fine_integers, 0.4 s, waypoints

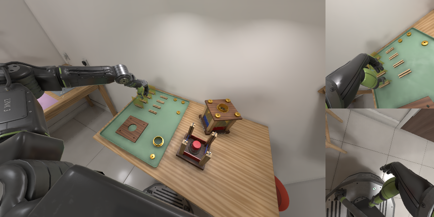R -63 -311 445, 37 52 -77, -37 -67 -64, 96, tips 15 -12 123, 21 106 124, 4 106 125, -13 107 122, -28 104 102. L 536 301 980, -1 0 -100, -99 14 1, 20, tips 15 -30 125, 23 -64 125, 6 -65 125, -10 -40 66, -21 -39 60. Base. Head 19 48. Camera 94 27 1424, 63 22 -74, 32 -95 0
-6344,-31110,44539,-23845,6522,-3106,9600,1496,-1204,12306,2110,10569,12423,396,10636,12531,-1253,10672,12162,-2814,10438,10221,53570,30089,97980,20582,-23664,-61,2004,1534,-2952,12456,2349,-6446,12521,644,-6467,12508,-971,-4017,6642,-2093,-3913,5960,0,0,0,3287,8372

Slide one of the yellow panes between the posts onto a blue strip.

-6339,-31116,44523,-23839,6522,-3103,9600,1492,-1200,12307,2112,10562,12425,393,10631,12533,-1256,10666,12164,-2816,10434,10224,53564,35234,96236,20482,-23733,-65,1995,1535,-2959,12458,2373,-6410,12545,644,-6411,12480,-978,-4041,6596,-2152,-3915,5973,6,-6,1,3281,8370
